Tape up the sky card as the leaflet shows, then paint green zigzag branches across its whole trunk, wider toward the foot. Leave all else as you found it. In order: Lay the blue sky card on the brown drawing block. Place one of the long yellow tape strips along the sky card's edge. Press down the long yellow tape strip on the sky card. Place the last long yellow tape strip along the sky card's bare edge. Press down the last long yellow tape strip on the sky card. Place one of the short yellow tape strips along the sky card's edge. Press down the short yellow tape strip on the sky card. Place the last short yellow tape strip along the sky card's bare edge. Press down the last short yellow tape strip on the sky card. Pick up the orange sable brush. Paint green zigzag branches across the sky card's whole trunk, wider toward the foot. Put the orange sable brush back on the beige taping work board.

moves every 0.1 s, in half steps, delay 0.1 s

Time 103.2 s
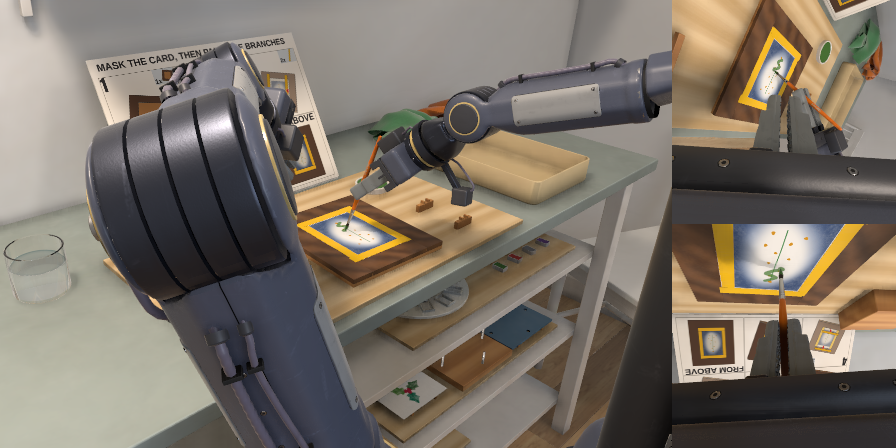C527 R512604477437567538448500415007e610539413 L487582445523566572519425563006e484537325

R526504509
R526504511
R516504504
R505504495
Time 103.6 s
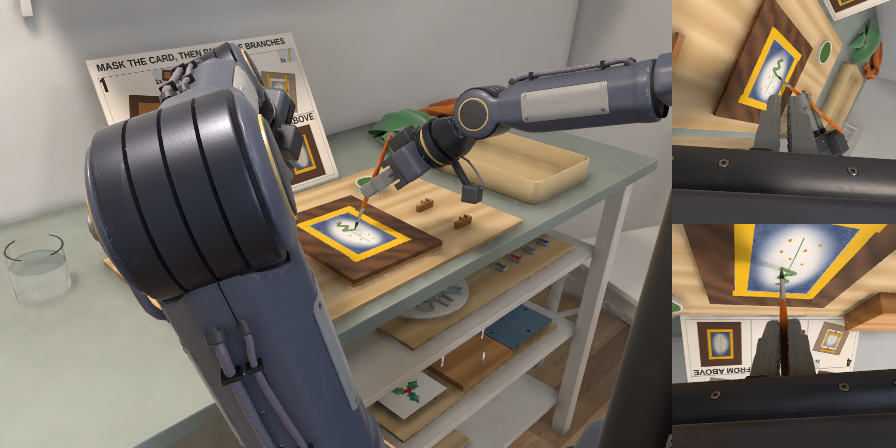C527 R516604478437567538448500415007e612539412 L487582445523566572519425563006e484537325

R493504483
R487504477
R484504473
R484504473
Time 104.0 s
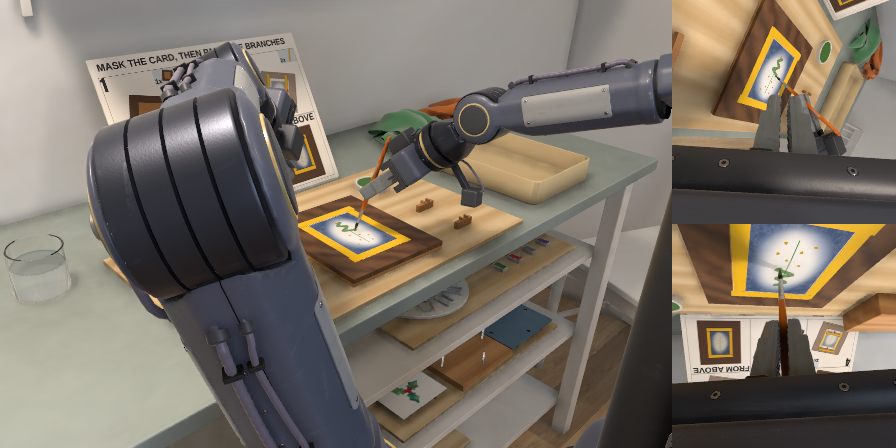C527 R514604476438567539447501415007e612539411 L487582445523566572519425563006e484537326

R485504475
R482504474
R491504482
R507502494
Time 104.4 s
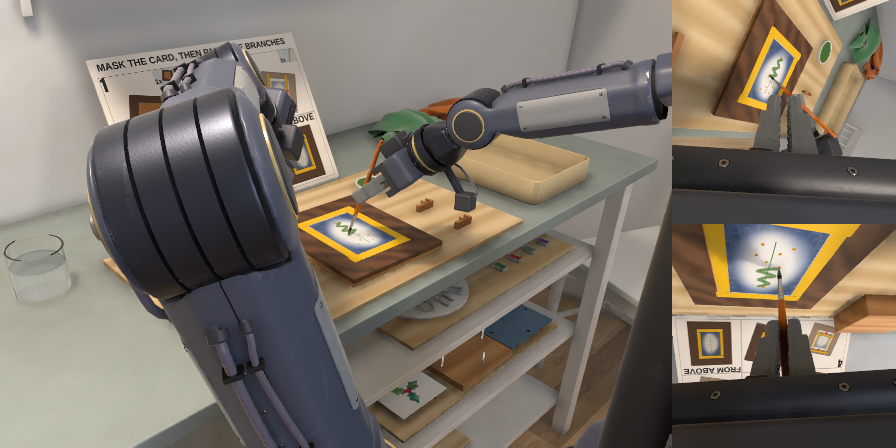C527 R512604472438568540447501415007e611538410 L487582445523566572519425563006e484537326

R518502505
R526502509
R529502513
R529502513
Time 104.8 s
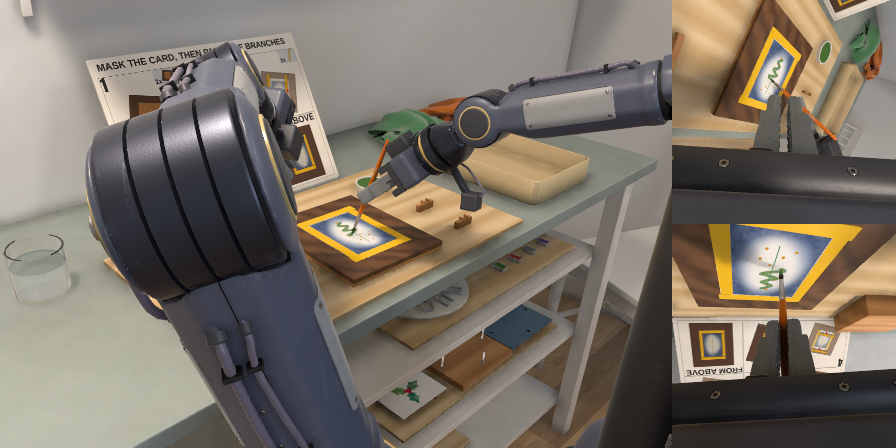C527 R514604473437567538448500415007e613538409 L487582445523566572519425563006e484537325

R527502513
R527502513
R522502510
R514502506
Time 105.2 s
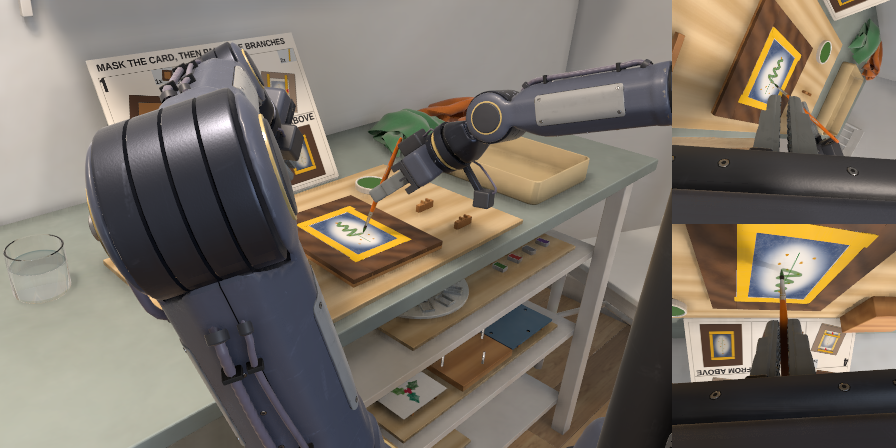C527 R519604475437568538448499415007e615539409 L487582445523566572519425563006e484537325

hold
hold
hold
R503488510
R505476526
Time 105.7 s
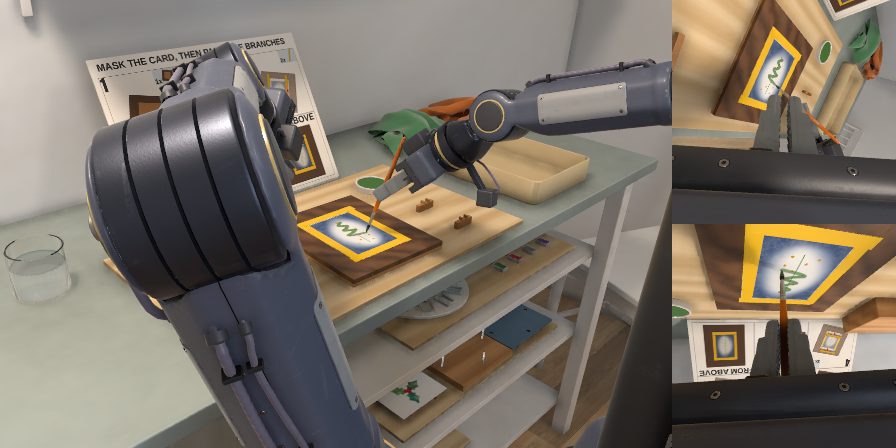C527 R520604476437568538448499415007e616539409 L487582445523566572519425563006e484537325

R503466553
R504470580
R505482596
R506490602
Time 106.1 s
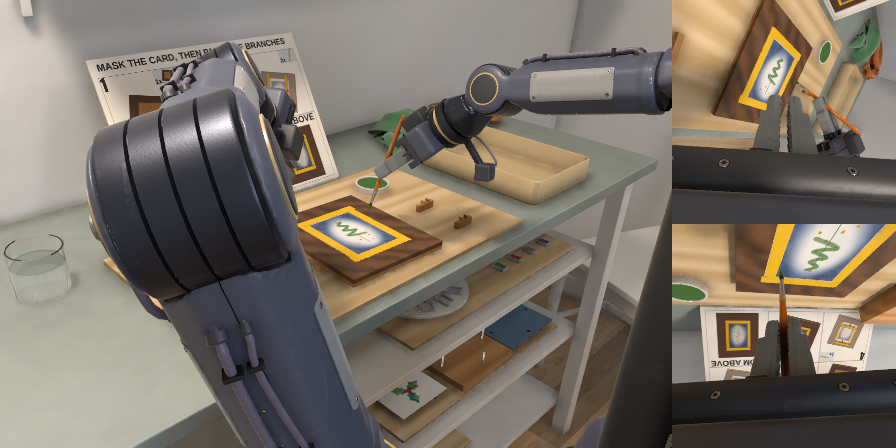C527 R521599489438569538448500415007e614540413 L487582445523566572519425563006e484537325

R506496602
R506498600
R507502604
R507508598
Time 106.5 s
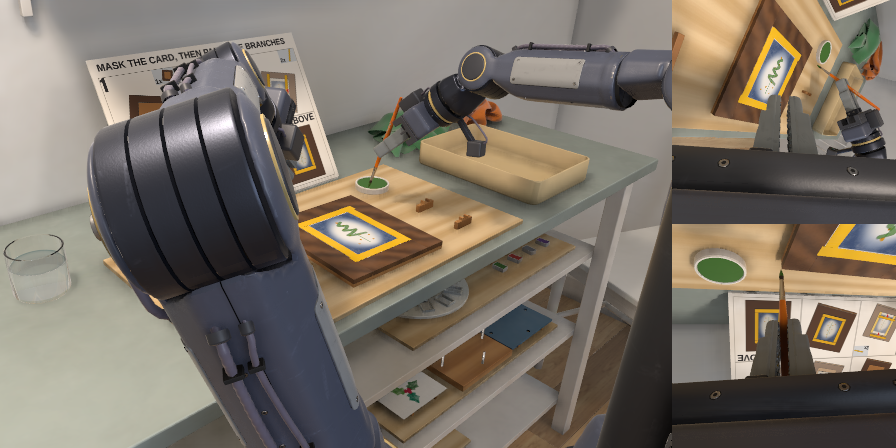C527 R522598510438569538448500415007e609546427 L487582445523566572519425563006e484537325

R506516579
R503520555
R501518531
R501514518
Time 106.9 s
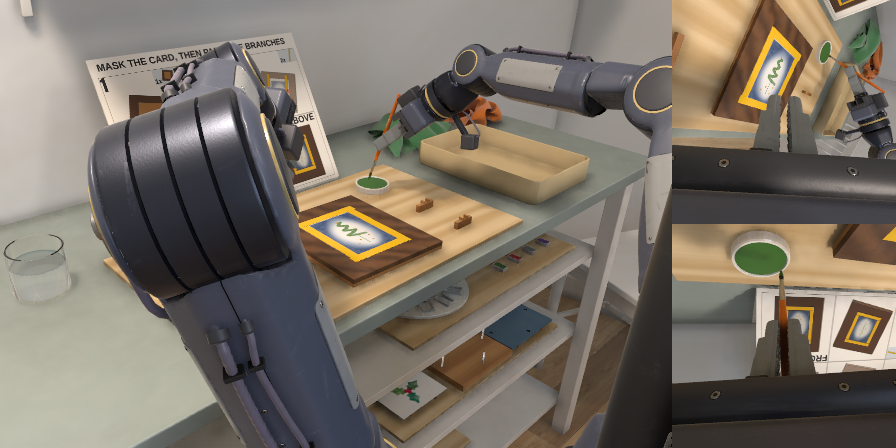C527 R522602525438568538448500415007e604554438 L487582445523566572519425563006e484537325

R500508508
hold
hold
hold
R502502493
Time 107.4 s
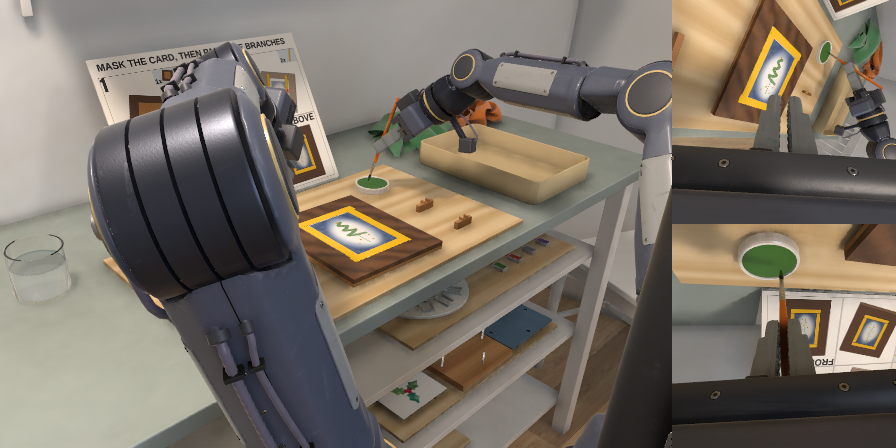C527 R522604527438568538448500415007e604556440 L487582445523566572519425563006e484537325

R504508491
R504508493
hold
hold
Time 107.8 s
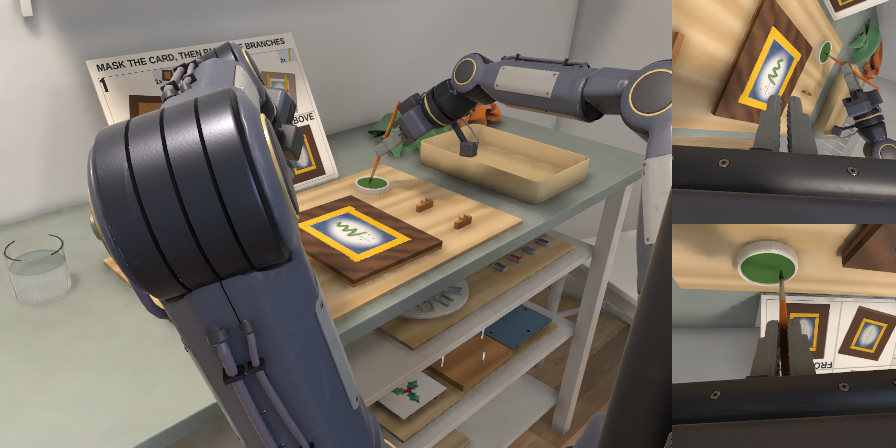C527 R523605526438568538448500415007e604556440 L487582445523566572519425563006e484537325

hold
R499500498
hold
R505502505
R513502515
R520504527
R522504533
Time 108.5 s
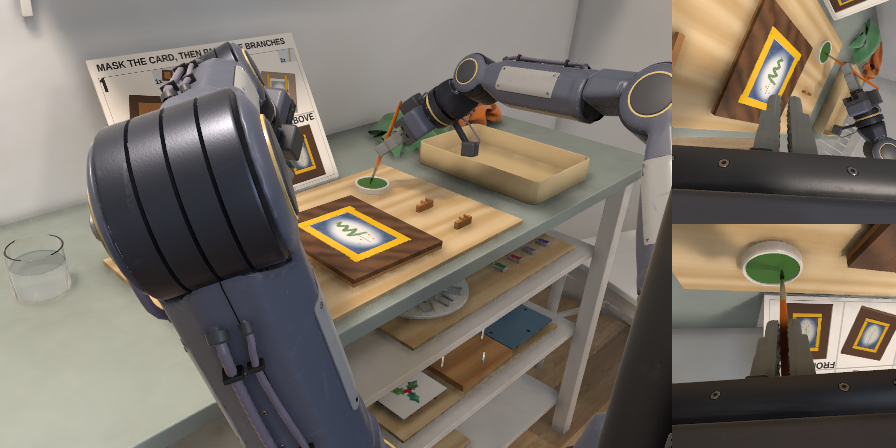C527 R524605528437568538448500415007e605557441 L487582445523566572519425563006e484537325

hold
R501506498
R489506476
R481504464
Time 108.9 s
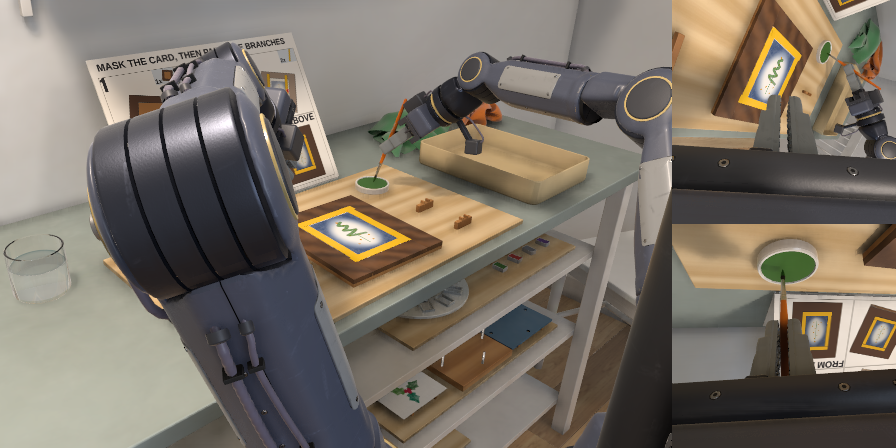C527 R526605531437567539448500415007e605559443 L487582445523566572519425563006e484537325

R486504473
R499502496
R512502520
R519502530
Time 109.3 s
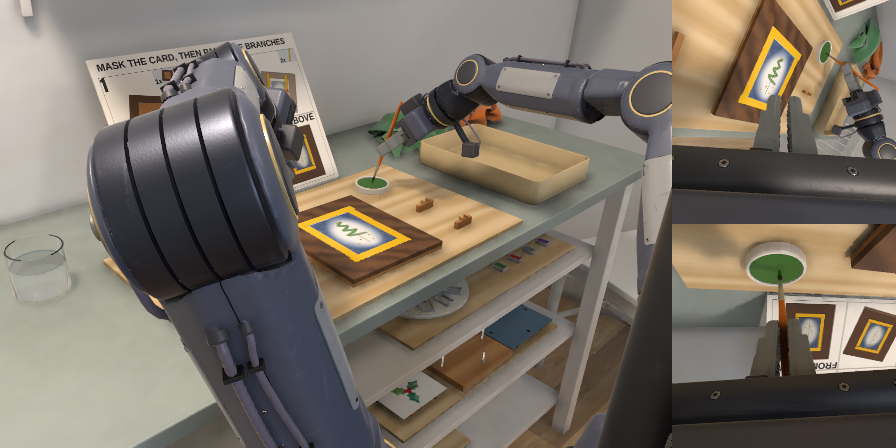C527 R524605528438568539448501415007e605556440 L487582445523566572519425563006e484537325

hold
R498502494
R487502475
R479500464
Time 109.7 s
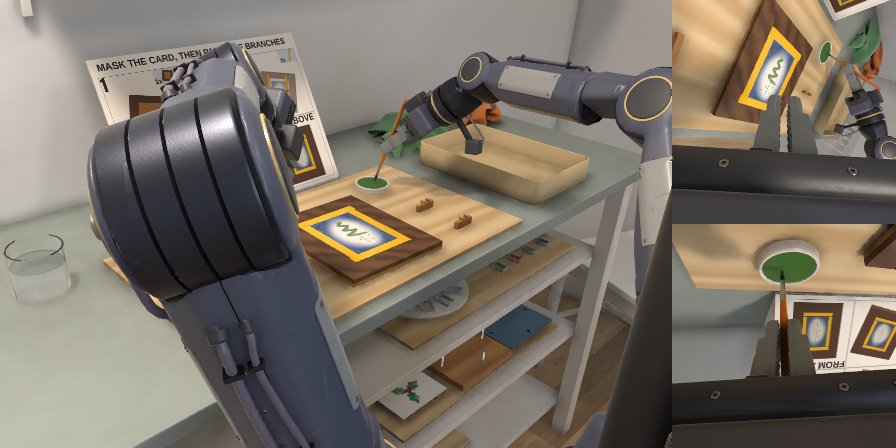C527 R526605530437568539448500415007e605559443 L487582445523566572519425563006e484537325

R480500466
hold
hold
hold
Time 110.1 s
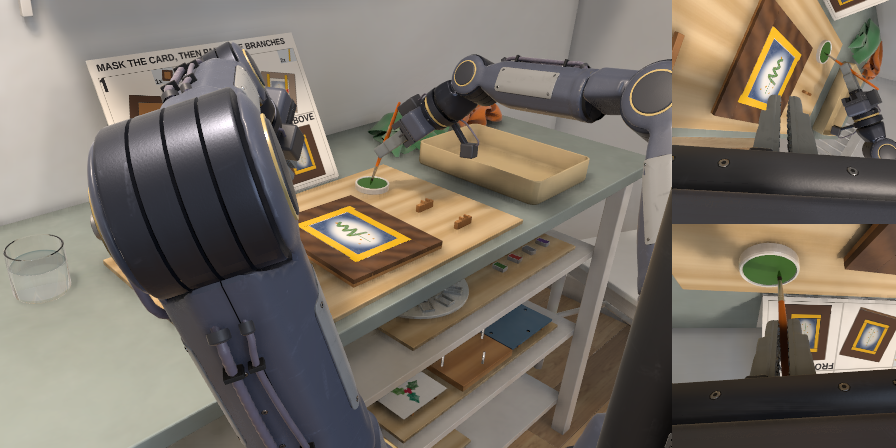C527 R523605526438568539447501415007e605556440 L487582445523566572519425563006e484537325

hold
R499484488
R497472474
R497460447
R496462420
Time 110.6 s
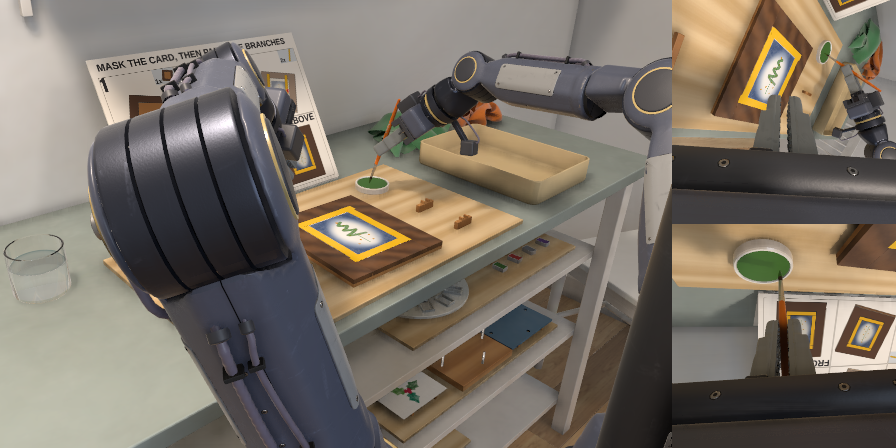C527 R523604525438568538448500415007e605554438 L487582445523566572519425563006e484537325

R494470400
R496488397
R495498395
R496500393
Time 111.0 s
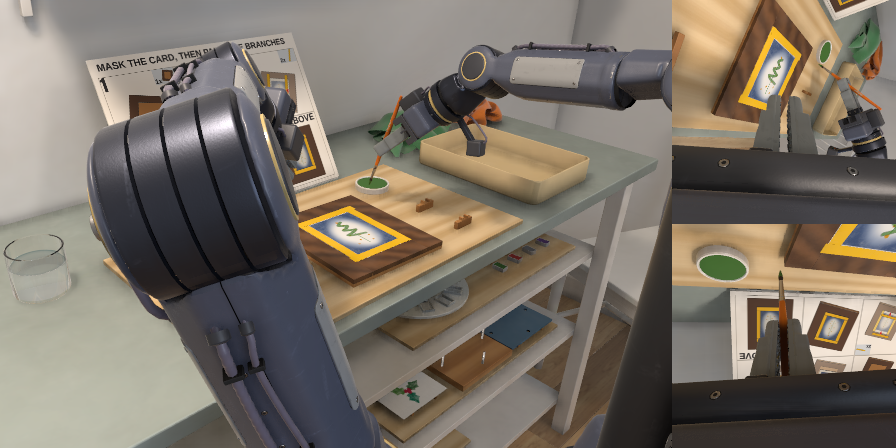C527 R522598506438568539448500415007e610545425 L487582445523566572519425563006e484537325

R495502393
R496508397
R497518416
R498522442
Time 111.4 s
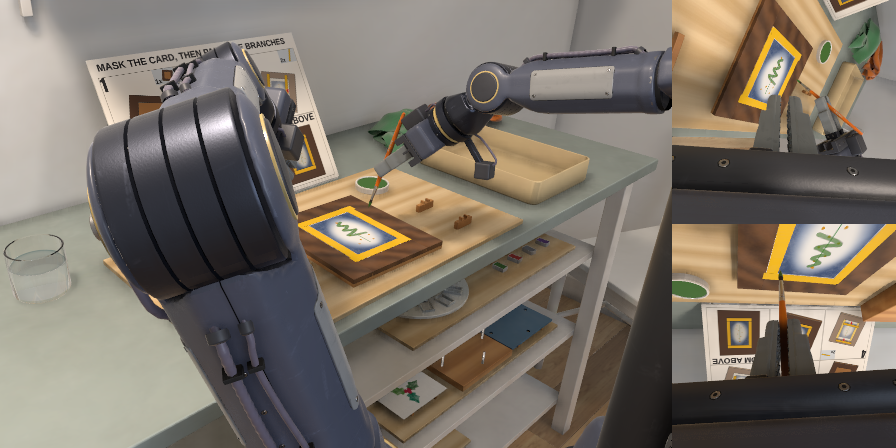C527 R521599484438568539448500415007e615539412 L487582445523566572519425563006e484537325

R498522463
R500516477
R501508487
hold
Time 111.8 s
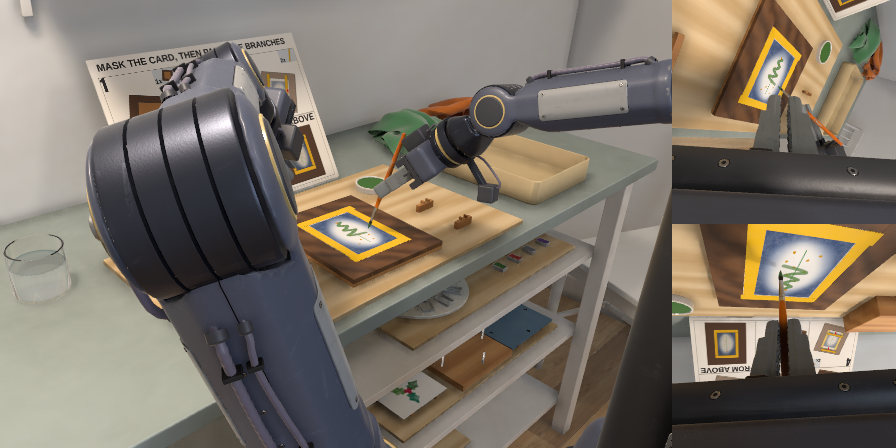C527 R520603476438568538448500415007e616538408 L487582445523566572519425563006e483537326

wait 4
R502500501
hold
hold
R499498498
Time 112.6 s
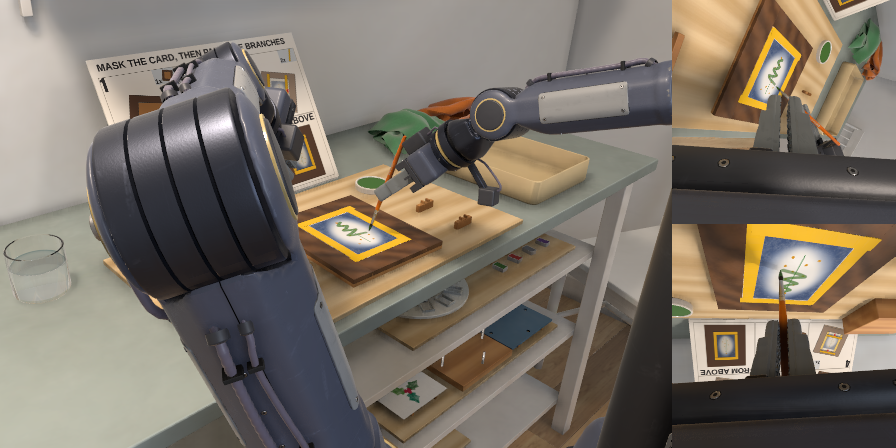C527 R521604476438568538448500415007e616538408 L487582445523566572519425563006e484537325

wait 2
R502500499
R502502501
hold
R499502498
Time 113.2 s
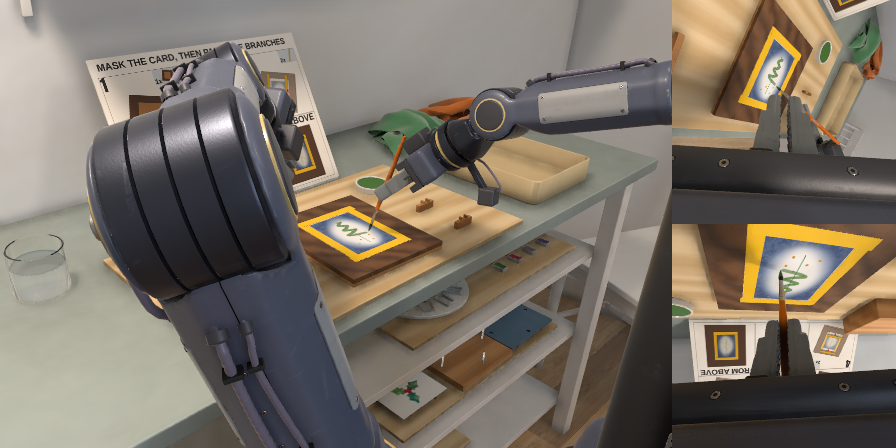C527 R521604476438568538448500415007e616538408 L487582445523566572519425563006e484537325

hold
hold
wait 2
R501502498
R498502494
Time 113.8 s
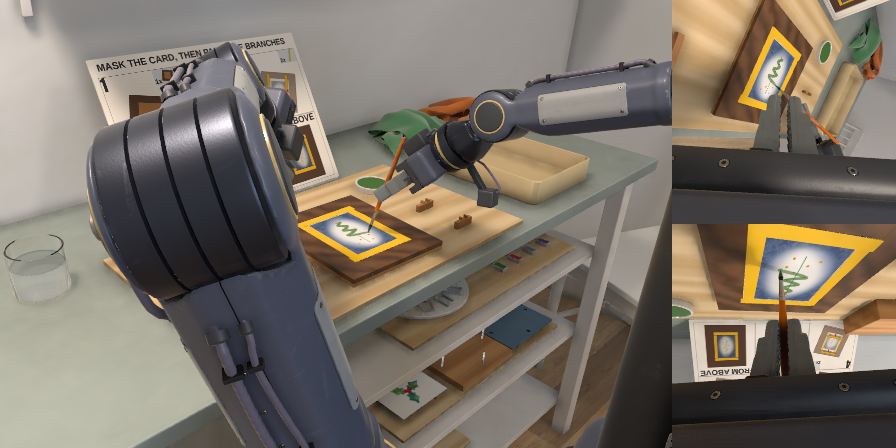C527 R520604476438568539448500415007e616539408 L487582445523566572519425563006e484537325

R492504488
R488504480
R485504477
R485504475
